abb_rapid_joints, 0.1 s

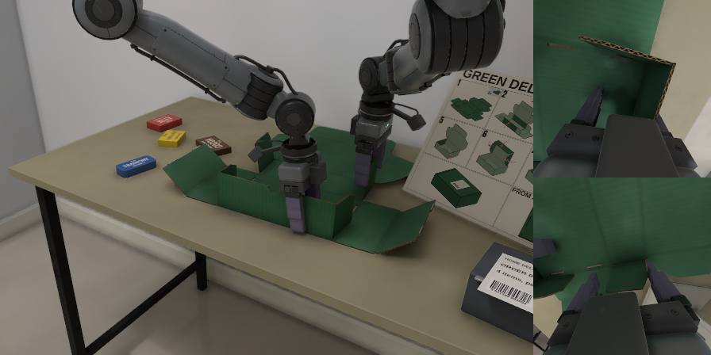R joints 6 8 -28 71 -28 -70 -36, 385 -118 64, 1 0 -100, 100 -1 1, 86. L joints 0 4 -55 68 -15 -56 -21, 215 -51 17, -2 -17 -99, -100 0 2, 65. Torso joints 686. Base. Camera -552 -374 522, 79 42 -45, 48 -88 2
T_ROB_R: MoveAbsJ [5.6,8.0,-27.7,70.9,-28.3,-69.6,-35.6], vmax, fine, tool0;
T_ROB_R: g_MoveTo 86.4;
T_ROB_L: MoveAbsJ [-0.5,4.1,-55.3,67.8,-14.8,-55.9,-21.5], vmax, fine, tool0;
T_ROB_L: g_MoveTo 65.0;
Set_torso [685.7];
Set_base [0.0,0.0,0.0];

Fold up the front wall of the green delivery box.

T_ROB_R: MoveAbsJ [1.1,9.0,-26.6,78.0,-29.9,-72.8,-34.1], vmax, fine, tool0;
T_ROB_R: g_MoveTo 86.0;
T_ROB_L: MoveAbsJ [0.1,2.9,-53.5,64.2,-16.8,-54.4,-22.0], vmax, fine, tool0;
T_ROB_L: g_MoveTo 65.3;
Set_torso [684.6];
Set_base [-0.1,0.0,0.0];
